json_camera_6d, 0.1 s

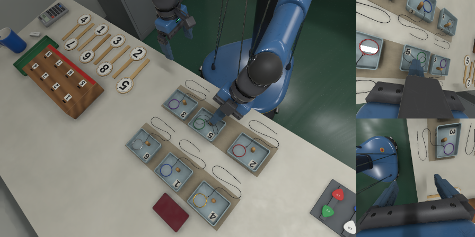R 3 -243 741, 21 46 86, -61 75 -25, 94. L 114 0 688, -39 52 76, -77 -64 4, 0. Camera 699, -20 -40 -89
{"right": {"position": [0.003, -0.243, 0.741], "rotation": [0.761, 0.478, -0.438, -0.613, 0.751, -0.247], "gripper": 0.094}, "left": {"position": [0.114, 0.000, 0.688], "rotation": [-0.502, 0.573, -0.648, -0.771, -0.635, 0.036], "gripper": 0.000}}

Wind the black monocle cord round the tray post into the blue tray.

{"right": {"position": [0.003, -0.243, 0.742], "rotation": [0.761, 0.478, -0.438, -0.613, 0.751, -0.246], "gripper": 0.094}, "left": {"position": [0.098, 0.010, 0.699], "rotation": [-0.499, 0.580, -0.645, -0.779, -0.626, 0.040], "gripper": 0.000}}
